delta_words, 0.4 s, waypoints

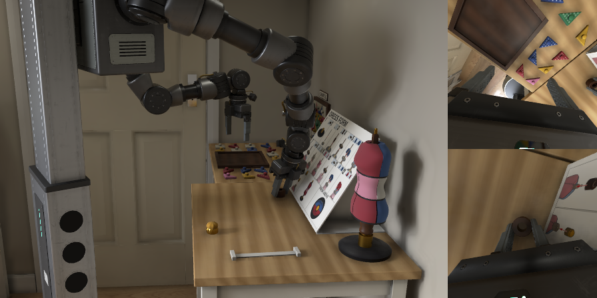R 189 538 1450, -20 94 28, 83 1 56, 35. L 54 414 1724, 0 100 0, 53 0 -85, 110. Base. Camera 556, 0 26 96, 100 -1 0

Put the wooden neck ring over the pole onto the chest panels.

R right 1 up 20 near 3 tipaway 0 close 6 L right 0 B500500500
